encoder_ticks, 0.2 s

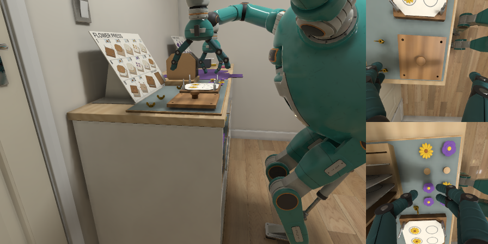R joints 126 85 -93 125 102 -78 -115, 428 -228 875, 0 0 -100, -100 -1 0, 36, tips 0 -27 146, 12 26 147, -12 26 146. L joints 144 81 -102 124 -66 75 -113, 418 177 933, -1 -9 -100, -100 -1 1, 126, tips 0 91 135, 12 -90 136, -12 -90 136. Torso joints 367. Base. Camera 295 923 1016, 23 -91 -34, -97 -23 -4
3483,3013,989,3473,3210,1155,737,36,0,-27,146,12,26,147,-12,26,146,3681,2972,884,3459,1303,2899,759,126,0,91,135,12,-90,136,-12,-90,136,367,0,0,2048

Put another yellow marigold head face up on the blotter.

3442,3098,987,3464,3191,1157,641,36,0,-27,146,12,26,146,-12,26,146,3681,2972,884,3458,1302,2899,759,126,0,91,135,12,-89,137,-12,-90,136,367,0,0,2048
